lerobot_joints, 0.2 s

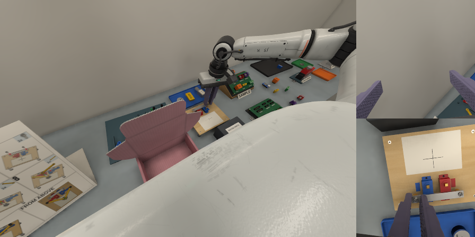R joints 104 71 -116 106 -90 76 -129, 420 -382 66, 1 0 -100, 29 96 0, 15. L joints 36 73 28 121 -73 78 0, 406 295 513, 77 -58 -28, -63 -77 -13, 128. Torso joints 391. Base. Head -30 54. Camera 133 -37 510, 50 -30 -81, -51 -86 0
{"right_j1.pos": 103.7, "right_j2.pos": 71.2, "right_j3.pos": -115.8, "right_j4.pos": 106.4, "right_j5.pos": -89.7, "right_j6.pos": 76.2, "right_j7.pos": -129.0, "right_grip.pos": 12, "left_j1.pos": 35.6, "left_j2.pos": 72.9, "left_j3.pos": 28.4, "left_j4.pos": 121.5, "left_j5.pos": -72.8, "left_j6.pos": 78.5, "left_j7.pos": -0.5, "left_grip.pos": 100, "t1.pos": 390.5, "forward.pos": 0.0, "left.pos": 0.0, "turn_left.pos": 0.0, "pan.pos": -30.4, "tilt.pos": 54.2}

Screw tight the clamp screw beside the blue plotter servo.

{"right_j1.pos": 103.7, "right_j2.pos": 71.2, "right_j3.pos": -115.8, "right_j4.pos": 106.4, "right_j5.pos": -89.7, "right_j6.pos": 76.2, "right_j7.pos": -129.0, "right_grip.pos": 0, "left_j1.pos": 35.6, "left_j2.pos": 72.8, "left_j3.pos": 28.4, "left_j4.pos": 121.5, "left_j5.pos": -72.8, "left_j6.pos": 78.5, "left_j7.pos": -0.5, "left_grip.pos": 100, "t1.pos": 390.5, "forward.pos": -0.2, "left.pos": 0.0, "turn_left.pos": 0.0, "pan.pos": -30.4, "tilt.pos": 54.2}
